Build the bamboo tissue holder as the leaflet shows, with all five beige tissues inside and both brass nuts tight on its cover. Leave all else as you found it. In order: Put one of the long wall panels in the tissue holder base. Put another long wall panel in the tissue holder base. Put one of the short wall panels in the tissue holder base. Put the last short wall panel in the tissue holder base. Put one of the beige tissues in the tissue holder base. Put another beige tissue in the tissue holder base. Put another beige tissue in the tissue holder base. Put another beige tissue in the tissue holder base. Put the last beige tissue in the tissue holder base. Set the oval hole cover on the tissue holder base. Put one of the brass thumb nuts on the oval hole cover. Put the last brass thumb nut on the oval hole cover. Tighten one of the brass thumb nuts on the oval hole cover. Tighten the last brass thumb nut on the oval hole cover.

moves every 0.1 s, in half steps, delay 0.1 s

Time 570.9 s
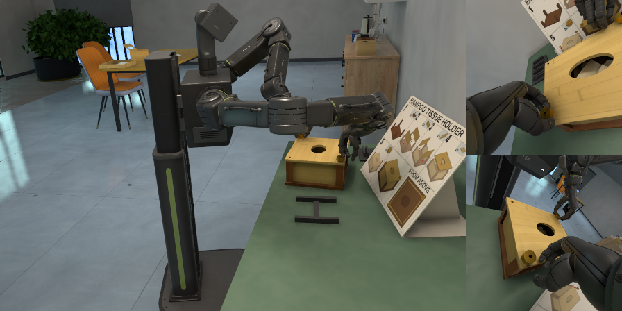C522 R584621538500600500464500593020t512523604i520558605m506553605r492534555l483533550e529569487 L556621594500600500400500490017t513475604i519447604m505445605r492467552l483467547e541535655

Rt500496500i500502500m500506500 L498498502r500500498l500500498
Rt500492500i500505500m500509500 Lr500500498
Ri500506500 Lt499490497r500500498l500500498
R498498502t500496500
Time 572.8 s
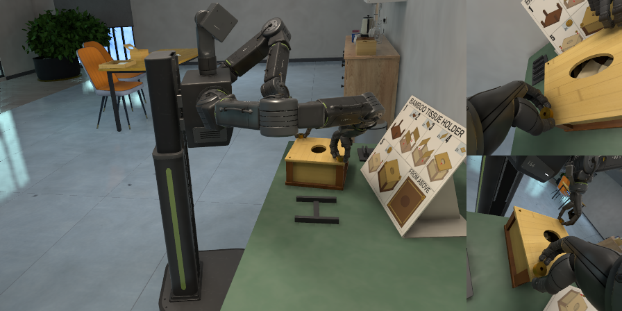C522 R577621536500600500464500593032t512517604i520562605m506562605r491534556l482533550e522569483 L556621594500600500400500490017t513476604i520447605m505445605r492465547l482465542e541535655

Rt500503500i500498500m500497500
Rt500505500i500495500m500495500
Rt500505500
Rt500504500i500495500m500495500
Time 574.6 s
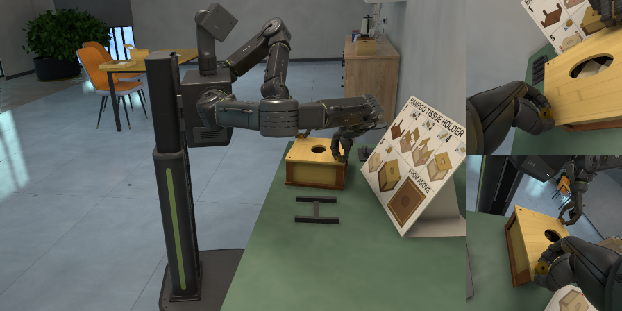C522 R577621536500600500465500593017t512524604i519554605m505553604r492533550l482533545e522569483 L556621594500600500400500490017t512476604i519447605m505445605r492464547l482465542e541535655

R496500501500582500500 L499498504500582500500
R496500501500612500500 L499498504500614500500t499486496m500508497e492514602
R495500503500634498500t503517495r500501499l500501500 L499500504500634500500t499484495i499505498m500508497
R497498504502640498500 L499500506498642498500t500483494m500509496e478510600
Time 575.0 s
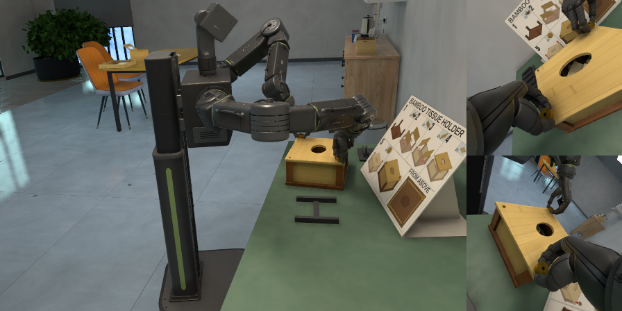C522 R577621536500600499508501600017t511524604i519554605m505554605r492534548l482534543e512570476 L556621594499600501406498534017t513476604i520449605m505446605r492464547l482465542e540536668

R497498504505626497500 L499500506498628498500t499483495
R497498504505606497500 L499498504496608499500
R497498504505590497500 L501498504496592499500i498506498e479478506
R497498506502586498500t505516495m500493497r500501499 L504498501496586499500e509534532
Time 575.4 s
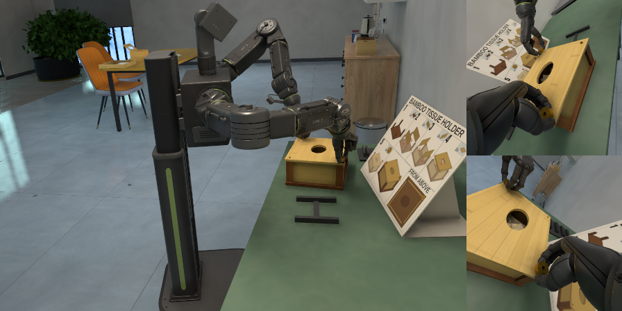C522 R577621536500600499563501577017t511525604i520554605m505554605r492535547l482535543e504572473 L555621595499600502442498581016t513475604i520448605m506445605r492464547l482465542e536535676

R497498506500592498500e502490502 L506498499496590497500e540614570
R497498506500600500500 L506498501496598499500e557668579
R499500506500612498500 L506498503496612501500
R499500506500626498500 L504498503497628504500t497482494m499506498
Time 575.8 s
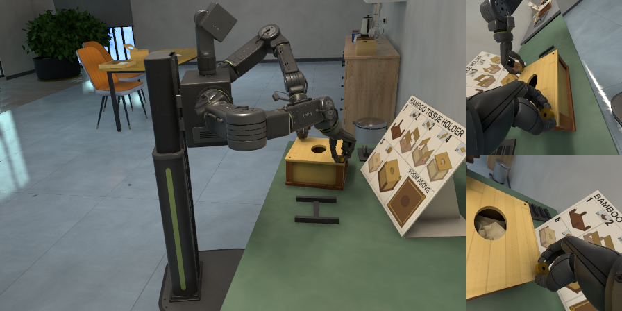C522 R576621536500600500592501539017t510525604i519554605m505555605r492536547l482535543e503571473 L556621595501600502485498599016t514477605i519449604m506447605r492464547l482465542e540546683

R499498504501626496500t504508498i500496499m500495499 L502498502495628503500t498491497i500503499m500503499e548620472
R501498504499612496500t500499500i499500500m500499500e589450550 L500498500495616503500t499500500i500501500m500501500
Ri500501500m500501500e560450539 L500496500493574503500t499502500i500499500m500499500
R500498502498518498500t500499500i500502500 L498496500496518501500m500499500
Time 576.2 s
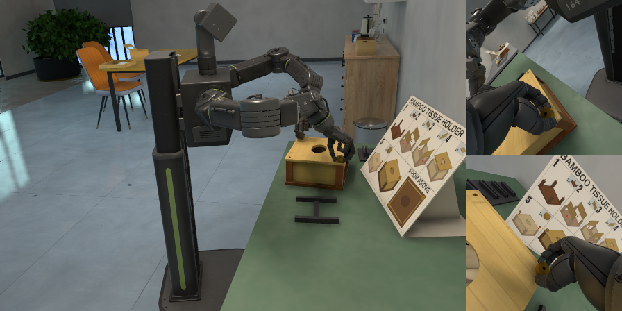C522 R576621536500600501597501476019t510524604i520554605m505556605r492536547l482535543e513566478 L556621595501600502548498588017t516477605i520447605m506446605r492464547l482465542e547566683

R498500500498460500500t501498500i500503500m500502500 L498498500498460502500t499502500i499499500m500498500e486480524
R496500499498410500500t501497500i500504500m500502500 L496498501500410500500t499502500i499498500m500497500
R496500499498384500500t502494500i500504500m500505500r500499503l500500501 L496498501500386500500t499506500i500493500m500494500r500500502l500501502
R498498498498378498500t502493500i500504500m500504500l501498503 L496498501498380500500t498504500i500491500m500494500r500501503l500501504e454386516
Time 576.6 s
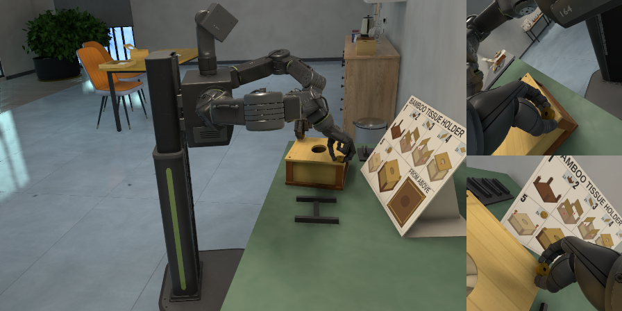C522 R577621537500600500598500482023t510522604i519557605m505558605r492536547l482535543e512564478 L557621595500600501543499590022t515480605i519445605m505444605r492464547l482465542e547565684

R498498498501382496500t502493500r500498506l500498504 L496498501496384499500i501493500r500502506l500501503
R500498498501388496500t502494501i501499500l500499502 L493498503498390500500i501497500l501501505e461384471
R500498500503392496500r500500503l500500501 L491498505498394502500t499500500i501499501r500500503e481444480
R498498502502392498500t500500501i502494500r500500502l501500501 L493498505498396502500r500500502e502492486
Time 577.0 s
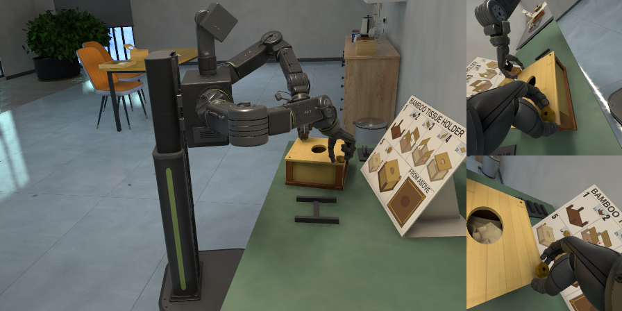C522 R577621536499600499590501544037t513515604i518567605m505562605r492534552l482533547e503570473 L557621595501600502480498598033t513484605i520438605m505439605r492466552l482467546e540547684

R497498504500384498500t499503500i502492500 L497498504496384497500m500499501r500500502
R499498506500370498500i502497500m500498500r500500502l500500503 L500498502497370495500t500496499i500501500m500501500l500500501
R499498506502358498500t500508500i502495500m500495500 L502498500497358495500t500493500i499505500m500505500e531490404
R499496506504354501500t500505500i502495500l500500502 L500498498497354495500t500494500r500500501e521466372
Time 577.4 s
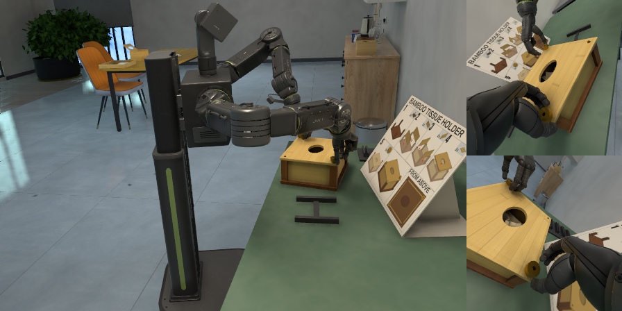C522 R577621535500600498549502587033t513516605i518562606m505562605r492534554l482533548e506570474 L555621596498600502429497570032t513483605i521439605m506438605r492466555l482467549e541545681

R497496508504368501500t500505500i502495500m500495500 L500498500499370496500t500496500i500505500m500505500
R495496507504394501500t500505500i502496500m500495500 L498498502501396494500t500496500i500504500m500505500
R495498507502448500500t500505500 L497498504501450496500t500496499i500501500m500502500
R495498505502504500500t500505499i501500500m500498499 L495498505502504498500t501490497i499503499m499505498r500500498l500500498
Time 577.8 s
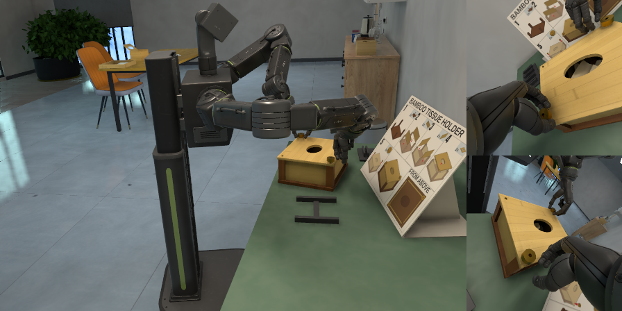C522 R577621535501600500481501598020t513522605i519553605m505555605r492534555l482533550e518568480 L556621595499600500400499508020t513477605i520445605m506443606r492466556l482467550e544541663

R495500503500562500500t501511497i499495499m500495498r500500498l500500498 L497500506502562500500t501484495i499506498m499508497
R495498503500604500500t500501500i500501501m501500500r500499500l500500501e427504463 L497500506502604500500t501485495m499509496r500500497l501500498
R495498503500630500500m500501501r500500501l500500501 L497500506500630500500t500486495i499506498m500511496l501500498
R497498504502640500500t499495501m500502501l500500501 L499498506498642500500t498486495m500511496r500500498e470518611
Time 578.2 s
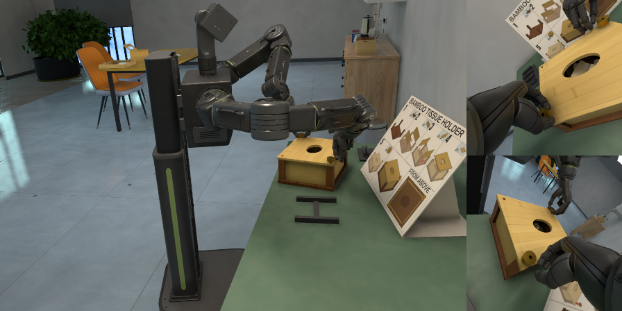C522 R577621536501600499498501600007t513530603i519550604m505551604r492534554l482533549e515569478 L556621595499600501403499524013t515472604i519449604m505443605r492466553l482467548e543542668

R497498506504634499500i501504501 L501498506498636500500t497487496r500500498l500500498
R499498506505622497500e453520481 L503498505496626499500t496488496r500500498l500500498
R499496506505614497500i500501500 L506498503496616499500e491520541
R499496506503612496500i500499500 L508496501494612499500t495487495m500508498r500500498l500500498e516582548
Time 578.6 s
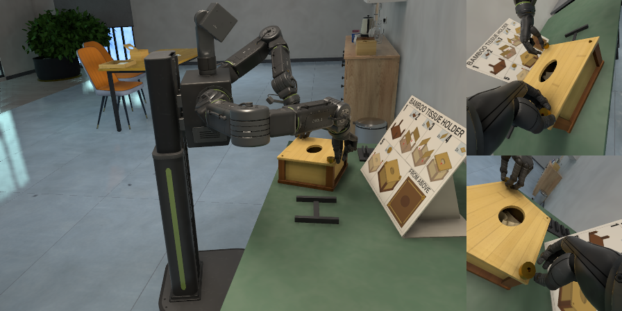C522 R576622536499600498565502576015t513526604i520554606m505553605r492534556l482533550e504571473 L555621596498600503443497582012t516471604i519450604m505445604r492466551l482467546e539543682

R499496506503612496500 L508496499494612499500e534632547
R501496506501620496500 L508498501494620501500t494486495i500502500r500499498l500499499
R501496506500630498500t506500501e568458530 L504498501494632501500t493486495l500499499
R499498504501628496500t507491501i500506499m500506500 L500496498493630503500t496493498i500499500m500503499
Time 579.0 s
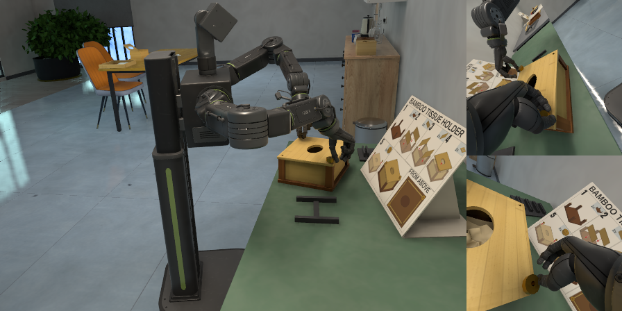C522 R576621536499600500597501526013t507528603i520553606m505553605r492534556l482533550e504571473 L556621596500600503499497600010t517472604i519452603m505447604r492466549l482467544e542557688

R498498502499614496500t507485502i500509500m500509500e585444548 L499496496493616503500t500501500m500499500r500501501l500501500
R498498500499572496500t504484501e558450539 L497496495495574503500t500501500i500498500
R498498498498518498500t502489500 L499498496497518504500t499502500i500498500m500497500
R498500498498460500500t501493500 L498498498498460502500t497501500i500497500m500497500e488486520
